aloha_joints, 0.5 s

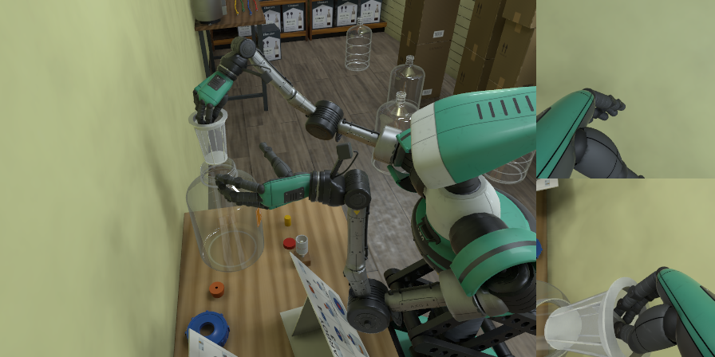R joints 110 35 -32 56 66 -98 -44, 654 -323 1203, 33 -17 -93, 63 77 8, 1, tips 15 37 124, 24 53 126, 6 54 125, -10 43 56, -22 42 51. L joints 68 -14 -14 120 -7 -84 106, 567 30 1302, 64 -75 16, -77 -63 13, 96, tips 15 12 123, 21 -106 124, 4 -106 125, -13 -107 122, -28 -104 102. Torso joints 170. Base. Camera 553 669 1763, -4 -78 -62, -99 10 -7
[1.195, -0.237, -0.245, 2.090, -0.114, -1.464, 1.851, 1.00, 0.015, 0.012, 0.123, 0.021, -0.106, 0.124, 0.004, -0.106, 0.125, -0.013, -0.107, 0.122, -0.028, -0.104, 0.102, 1.915, 0.608, -0.560, 0.984, 1.150, -1.707, -0.764, 0.01, 0.015, 0.037, 0.124, 0.024, 0.053, 0.126, 0.006, 0.054, 0.125, -0.010, 0.043, 0.056, -0.022, 0.042, 0.051, 0.170, 0.000, 0.000, 0.000]

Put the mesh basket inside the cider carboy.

[1.195, -0.238, -0.246, 2.090, -0.115, -1.464, 1.852, 1.00, 0.015, 0.012, 0.123, 0.021, -0.106, 0.124, 0.004, -0.106, 0.125, -0.013, -0.107, 0.122, -0.028, -0.104, 0.102, 1.565, 0.759, -0.465, 1.319, 1.209, -1.581, -0.692, 0.00, 0.017, 0.051, 0.119, 0.022, 0.045, 0.123, 0.006, 0.049, 0.123, -0.010, 0.044, 0.055, -0.021, 0.041, 0.052, 0.170, 0.000, 0.000, 0.000]
